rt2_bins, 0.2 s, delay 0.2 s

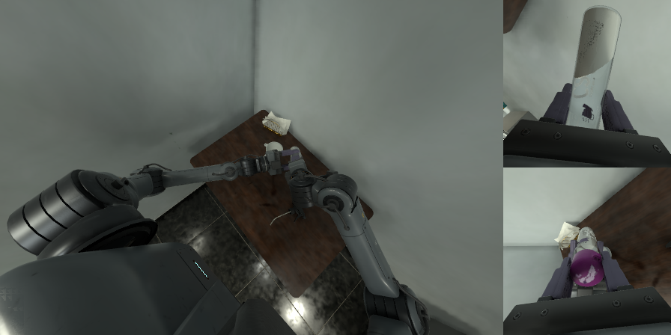R 490 80 1118, 59 33 -74, -26 -79 -56, 47. L 540 109 1056, 82 -57 3, 43 64 64, 49. Base. Camera 200 39 1698, 26 25 -93, 70 -72 0

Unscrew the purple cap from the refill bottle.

0 127 128 128 76 109 190 154 128 128 128 133 132 120 149 128 128 128
